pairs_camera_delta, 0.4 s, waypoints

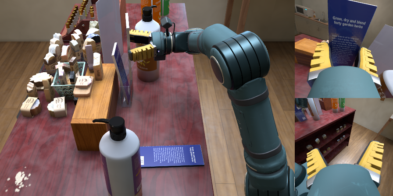R 648 -111 801, -57 -21 79, 72 -59 36, 87. L -49 -160 911, -100 7 -5, -9 -75 66, 63. Camera 700, -2 -75 -66

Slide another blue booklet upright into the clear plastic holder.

R: position x=+0 y=+0 z=+0 grip=+1 | L: position x=-14 y=-3 z=+7 rotation rx=-7.1 ry=+6.0 rz=+4.8 grip=-10
